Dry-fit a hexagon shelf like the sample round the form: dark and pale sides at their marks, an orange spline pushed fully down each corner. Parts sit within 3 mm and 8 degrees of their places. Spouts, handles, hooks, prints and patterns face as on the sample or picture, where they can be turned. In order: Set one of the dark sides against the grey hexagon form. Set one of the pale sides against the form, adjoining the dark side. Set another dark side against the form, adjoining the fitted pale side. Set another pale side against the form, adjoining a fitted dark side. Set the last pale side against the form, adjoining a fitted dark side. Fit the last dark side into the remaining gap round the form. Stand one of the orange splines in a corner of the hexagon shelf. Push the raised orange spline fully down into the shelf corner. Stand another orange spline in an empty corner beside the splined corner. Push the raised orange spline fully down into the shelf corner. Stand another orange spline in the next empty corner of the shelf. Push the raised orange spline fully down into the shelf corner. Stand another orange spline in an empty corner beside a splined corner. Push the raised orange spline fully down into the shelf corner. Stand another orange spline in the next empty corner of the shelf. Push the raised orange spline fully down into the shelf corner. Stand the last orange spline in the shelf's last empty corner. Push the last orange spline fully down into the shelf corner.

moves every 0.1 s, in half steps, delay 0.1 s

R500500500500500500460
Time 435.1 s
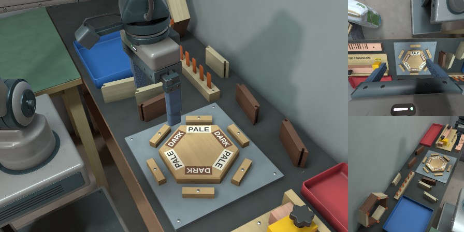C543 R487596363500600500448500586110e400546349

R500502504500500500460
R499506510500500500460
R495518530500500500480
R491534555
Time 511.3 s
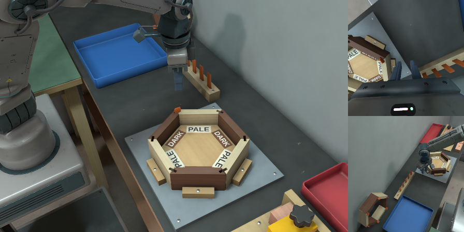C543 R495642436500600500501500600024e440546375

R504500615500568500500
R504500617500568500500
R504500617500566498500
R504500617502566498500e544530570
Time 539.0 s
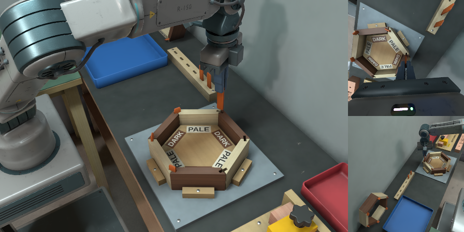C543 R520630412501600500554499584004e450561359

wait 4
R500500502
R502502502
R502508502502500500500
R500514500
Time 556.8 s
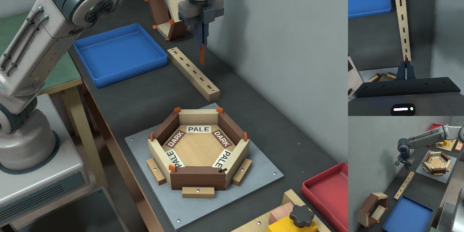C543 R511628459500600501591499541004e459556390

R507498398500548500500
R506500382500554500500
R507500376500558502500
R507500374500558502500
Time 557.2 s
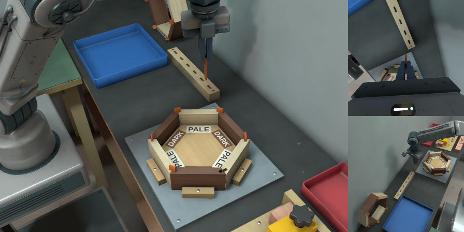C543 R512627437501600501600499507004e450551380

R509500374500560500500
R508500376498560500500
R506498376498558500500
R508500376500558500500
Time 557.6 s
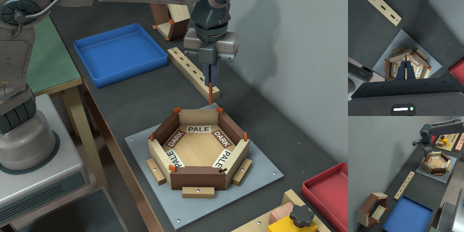C543 R514627414501600501595500469004e440547372

R506500376500558500500
R508500376500558500500
R508500378498558500500
R506500386498554500500
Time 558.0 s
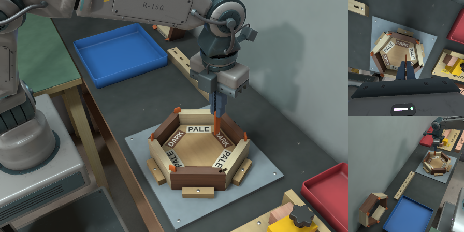C543 R516627385501600501570500429004e433546367

R506500402500546500500
R504504432500532500500
R501510462498518500500
R501514486498506500500
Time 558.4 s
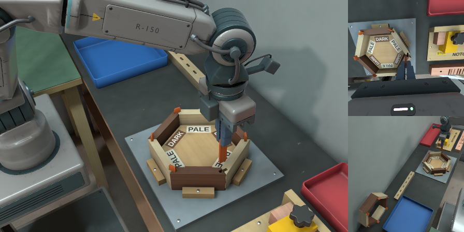C543 R517628367501600501547501412004e432547362

R500516498
R500512500
R500506502500500500500
hold
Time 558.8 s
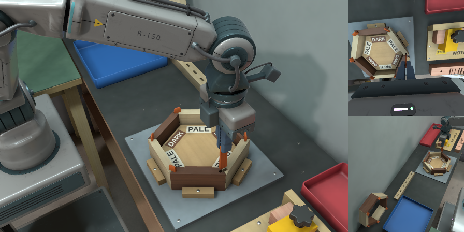C543 R517630366501600500545500411004e432548361

R500500500
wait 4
R500500502
R502502502
R502506502
R500512500
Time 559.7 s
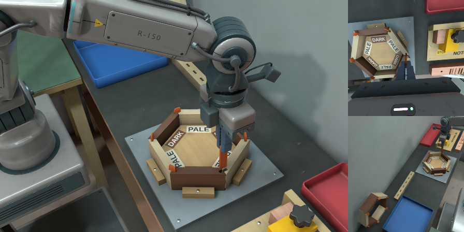C543 R517630366501600500545500411004e433548361

R498516500
R500518500
R500516500
R500512500
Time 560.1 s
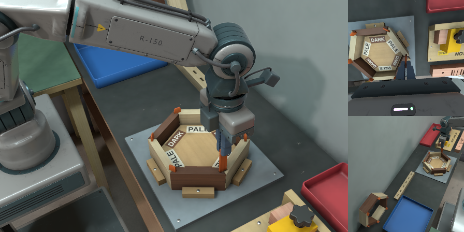C543 R517634367501600500545500411004e433549361

hold
R500504500
hold
hold
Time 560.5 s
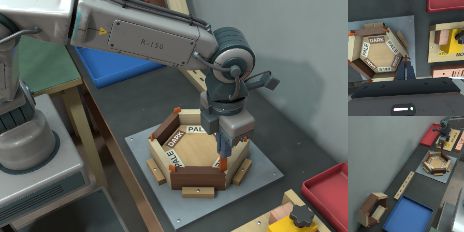C543 R518635367501600500545500411004e434549360

R500502500500500500510
R500500500
hold
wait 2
R500494500
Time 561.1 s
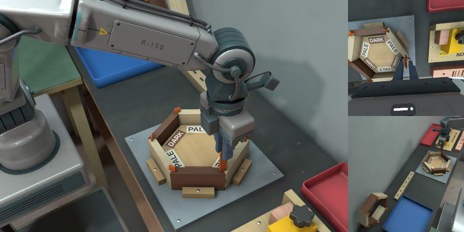C543 R518635367501600500545500411014e434549360

R500488500
R498482502
R497480506
R495486512
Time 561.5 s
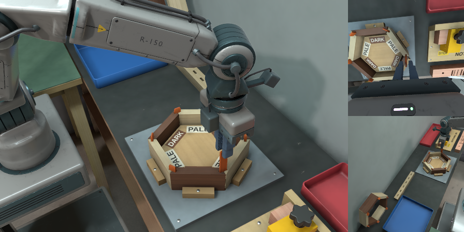C543 R518634367501600500545500411014e433549361

R493496515
R493514511
R498530504
R500540500
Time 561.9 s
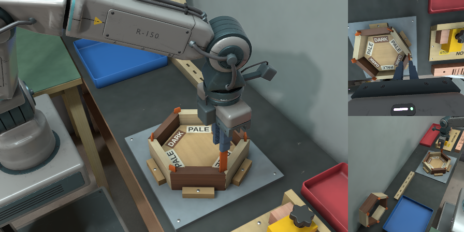C543 R516632369501600500545500411014e432547362

R500546500
R500550500
R500548500
R500538500
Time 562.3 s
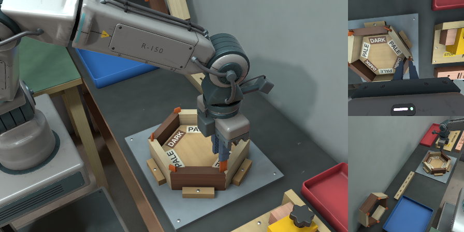C543 R516640369501600500545500411014e434550360

R500526502
hold
hold
hold
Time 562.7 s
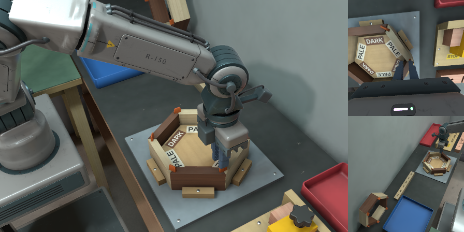C543 R516645369501600500545499411014e436551359

R500502500
R500490500502500502540
R500464500502500502540
R500438500500500500535
R500428500
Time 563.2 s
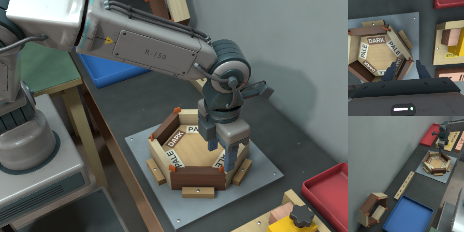C543 R516640369500600501545501411061e435550360

R500430500
R500450500
R500472500
R500490500
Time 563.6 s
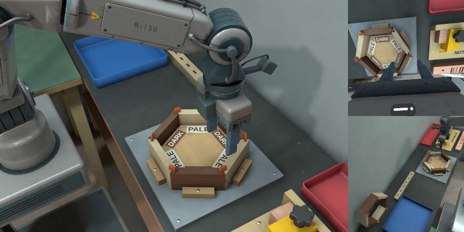C543 R516628369501600500545500411061e431547363

R500496500
hold
hold
hold
